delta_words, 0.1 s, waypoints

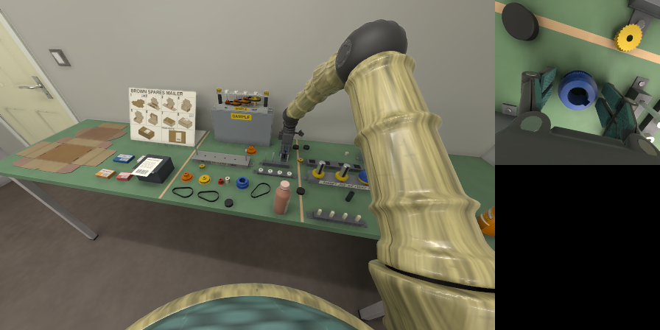R 217 572 779, 0 100 0, -21 0 -98, 80. Base. Camera 1456, 0 65 76, 100 0 0

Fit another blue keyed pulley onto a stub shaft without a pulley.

R up 1 cw 1 close 25 B500500500
